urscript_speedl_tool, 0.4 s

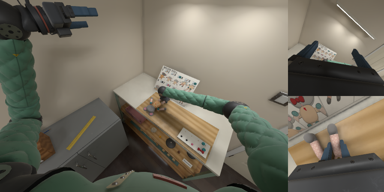R 233 792 683, 31 93 21, 56 1 -83, 26. L -206 59 451, 70 7 71, 68 -37 -63, 110. Base. Camera 1617, 0 72 69, 100 0 0

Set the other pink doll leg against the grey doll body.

speedl(in_tool([0.000, 0.000, 0.001, 0.01, -0.02, 0.00]), a=5) # right
rq_move(160) # right
speedl(in_tool([0.000, 0.001, -0.001, 0.00, 0.00, 0.00]), a=5) # left
rq_move(0) # left
set_base([0.000, 0.000, 0.000])
